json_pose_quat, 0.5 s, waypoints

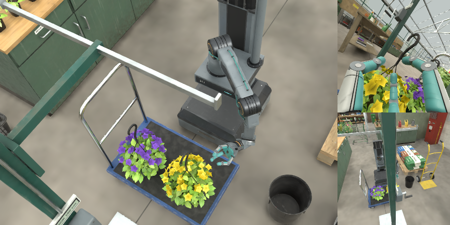R 555 250 547, 91 -33 27, -36 -93 8, 43, tips 0 -30 147, 26 15 146, -26 15 146. Camera 1294 699 2433, -39 -37 -84, -55 83 -12
{"arm": {"position": [0.555, 0.250, 0.547], "rotation": [0.169, 0.598, -0.079, 0.779], "gripper": 0.043, "thumb": [0.000, -0.030, 0.147], "index": [0.026, 0.015, 0.146], "middle": [-0.026, 0.015, 0.146]}}

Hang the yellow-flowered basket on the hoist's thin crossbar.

{"arm": {"position": [0.615, 0.170, 0.559], "rotation": [0.193, 0.517, -0.121, 0.825], "index": [0.026, 0.015, 0.147], "middle": [-0.026, 0.015, 0.147]}}
